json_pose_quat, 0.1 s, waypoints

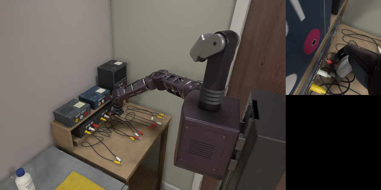R 591 -355 846, 44 29 -85, -19 -89 -41, 1, tips 15 28 90, 16 47 92, 6 38 53, -8 37 46, -18 35 42. Base. Camera 56 538 1619, 30 -80 -51, -93 -37 3
{"arm": {"position": [0.591, -0.355, 0.846], "rotation": [0.183, -0.951, 0.140, -0.206], "gripper": 0.001, "thumb": [0.015, 0.028, 0.090], "index": [0.016, 0.047, 0.092], "middle": [0.006, 0.038, 0.053], "ring": [-0.008, 0.037, 0.046], "little": [-0.018, 0.035, 0.042]}, "base": [0.000, 0.000, 0.000]}

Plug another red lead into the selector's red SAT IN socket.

{"arm": {"position": [0.592, -0.356, 0.847], "gripper": 0.000, "thumb": [0.015, 0.034, 0.088], "index": [0.017, 0.042, 0.088], "middle": [0.006, 0.037, 0.053]}}
